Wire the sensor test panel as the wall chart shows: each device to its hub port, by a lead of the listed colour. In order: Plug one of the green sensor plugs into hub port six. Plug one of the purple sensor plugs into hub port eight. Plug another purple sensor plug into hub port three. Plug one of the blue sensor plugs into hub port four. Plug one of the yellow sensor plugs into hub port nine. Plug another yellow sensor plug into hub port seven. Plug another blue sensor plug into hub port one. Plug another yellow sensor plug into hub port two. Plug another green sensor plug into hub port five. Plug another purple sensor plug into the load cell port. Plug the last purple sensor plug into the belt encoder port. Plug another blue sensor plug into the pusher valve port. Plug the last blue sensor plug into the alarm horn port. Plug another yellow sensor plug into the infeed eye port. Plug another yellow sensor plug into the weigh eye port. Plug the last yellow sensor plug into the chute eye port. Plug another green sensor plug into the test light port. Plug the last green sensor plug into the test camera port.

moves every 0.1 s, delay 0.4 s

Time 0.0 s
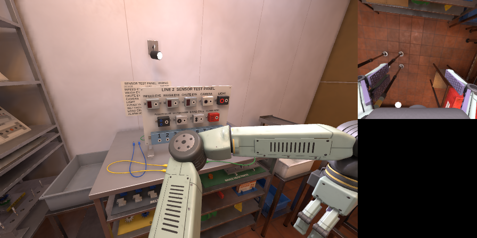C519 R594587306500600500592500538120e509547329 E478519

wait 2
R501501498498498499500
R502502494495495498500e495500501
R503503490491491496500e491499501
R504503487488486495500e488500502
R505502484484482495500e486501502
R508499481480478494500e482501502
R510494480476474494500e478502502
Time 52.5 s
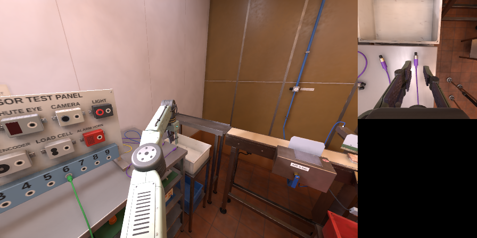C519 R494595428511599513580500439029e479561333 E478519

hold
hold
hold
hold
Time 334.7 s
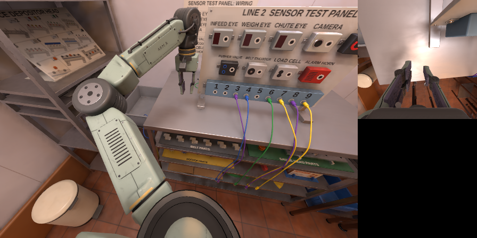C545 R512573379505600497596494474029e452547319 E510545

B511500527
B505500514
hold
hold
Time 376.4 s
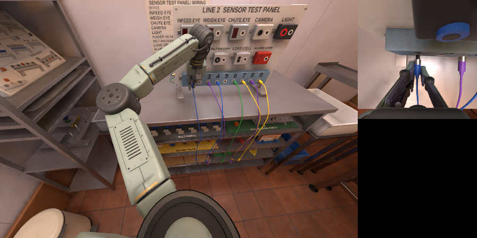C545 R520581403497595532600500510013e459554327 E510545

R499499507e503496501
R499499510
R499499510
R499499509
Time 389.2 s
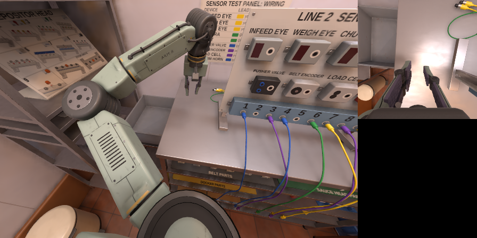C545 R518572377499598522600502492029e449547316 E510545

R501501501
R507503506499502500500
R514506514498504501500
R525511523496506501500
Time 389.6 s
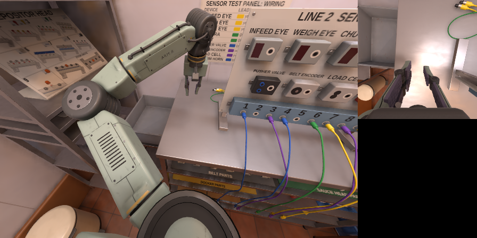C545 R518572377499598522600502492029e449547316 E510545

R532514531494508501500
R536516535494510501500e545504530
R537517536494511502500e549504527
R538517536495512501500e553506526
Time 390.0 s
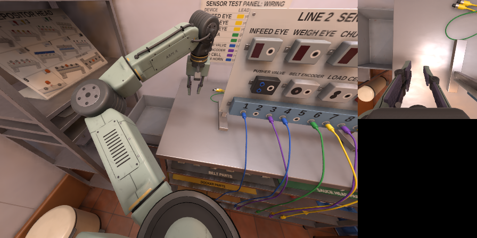C545 R522574380499598519599503488029e452547319 E510545

R538516536495511501500e557508523
R535515534495510500500e557507518
R532514530496509500500
R524511524497507500500
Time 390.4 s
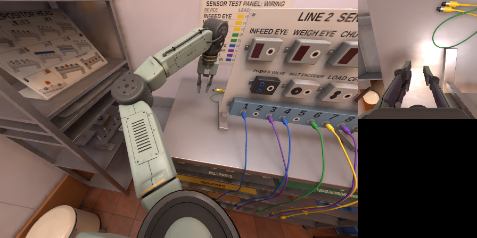C545 R536581394500600509596503474029e470549331 E510545

R516507516499505500500
R509503509500503500500
R504501505
hold
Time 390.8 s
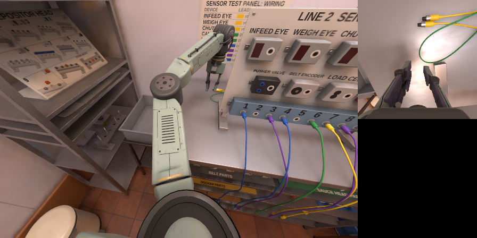C545 R550587407500600501592500460029e494552339 E510545

R501500501
hold
hold
hold
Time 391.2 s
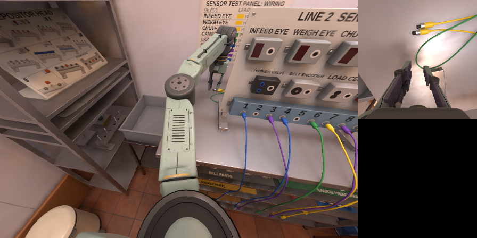C545 R553588411500600500590500457029e504553340 E510545

hold
R500506502500502500500
R501513504500504500500
R502523505499506500500
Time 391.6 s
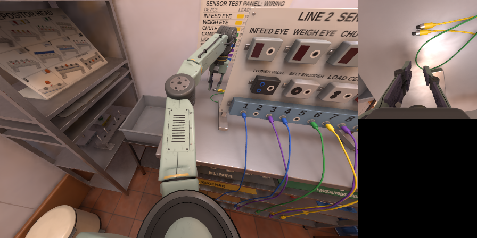C545 R553588411500600500590500457029e504553340 E510545

R502528506499507500500
R501527504500505500500
R500522502
R500514500
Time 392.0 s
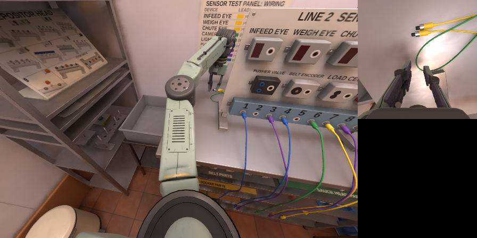C545 R554591412500600500589500454029e504554340 E510545

R500509500
R501504500500501500500
Re500497499
R500501500500500500500
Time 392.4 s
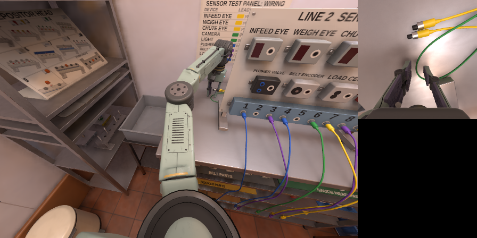C545 R554602413500600500586500449029e504560341 E510545

R500501500500500500471
hold
hold
hold
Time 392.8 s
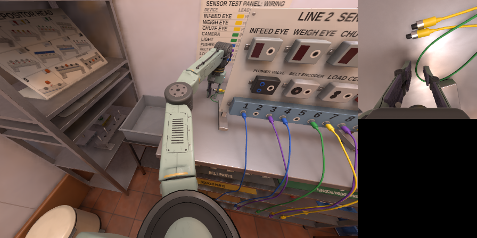C545 R554603413500600500585500448029e503561342 E510545

hold
hold
hold
hold
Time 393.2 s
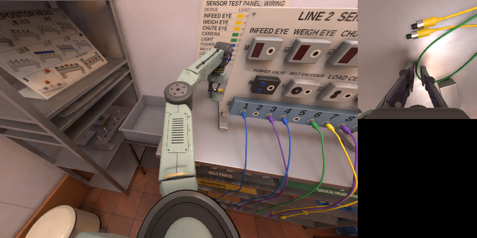C545 R554603413500600500585500448010e503560341 E510545

R500498501
R500491500
R500483500
R500479500
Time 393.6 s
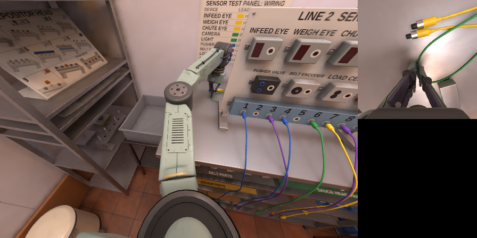C545 R554603413500600500585500448004e503561341 E510545

R500480500
R500487500
hold
hold
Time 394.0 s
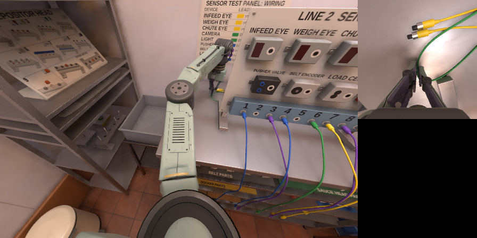C545 R554599413500600500585500448004e504559341 E510545

hold
hold
hold
hold
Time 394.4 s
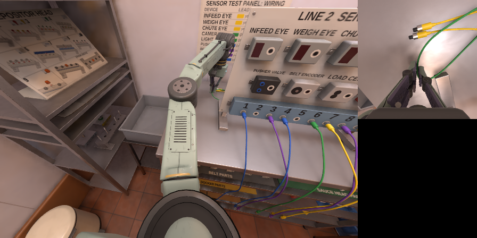C545 R554594413500600500585500448004e506556340 E510545

hold
R494492498500497500500
R487483496500495500500
R477470494500491500500
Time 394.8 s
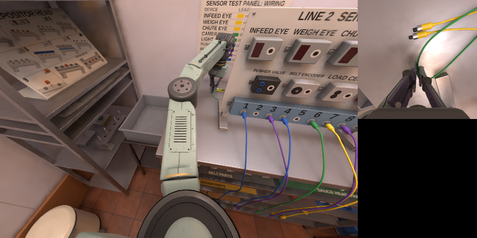C545 R554594413500600500585500448004e506556340 E510545

R471461492499489500500e483479493
R469456491499487500500e484475491
R469456491499487500500
R468456490499487500500
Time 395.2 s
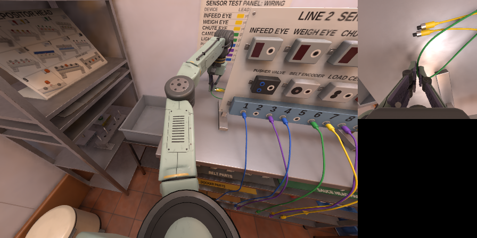C545 R551590412500600500588500452004e504555340 E510545

R468458490499487500500
R468460489500487501500e488474487
R470466488500489501500e487472485
R477474490500492501500e489478486
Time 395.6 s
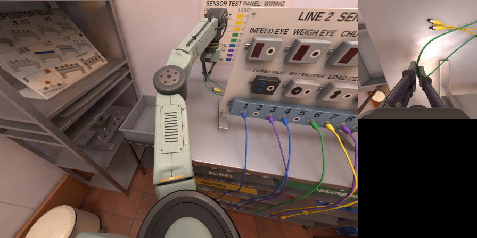C545 R538572409500600499595499469004e497546337 E510545

R485484493500495500500e492487492
R492492496
R496496498500499500500
hold
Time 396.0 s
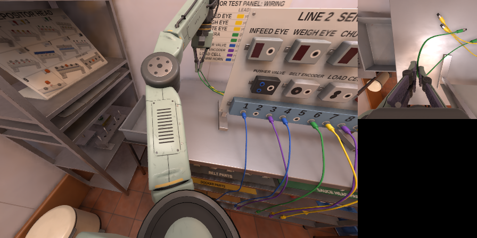C545 R525556404500600500599500486004e492536332 E510545

hold
R500500500
hold
hold
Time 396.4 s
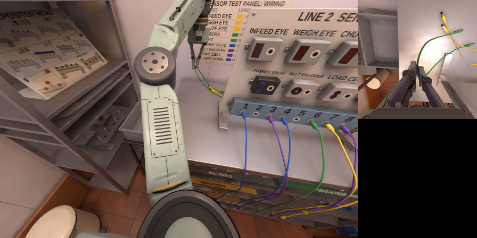C545 R522553403500600500599500489004e489533329 E510545

hold
hold
hold
hold
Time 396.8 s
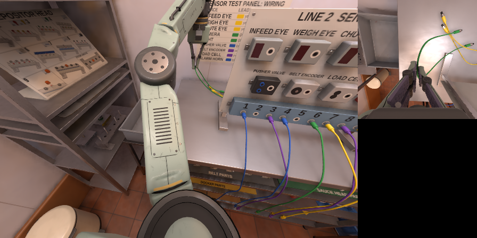C545 R522553403500600500599500489004e489533329 E510545

hold
hold
hold
hold
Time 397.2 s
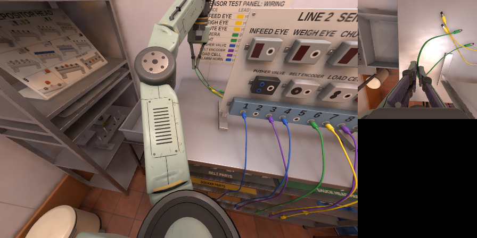C545 R522553403500600500599500489004e489533329 E510545

hold
hold
hold
hold
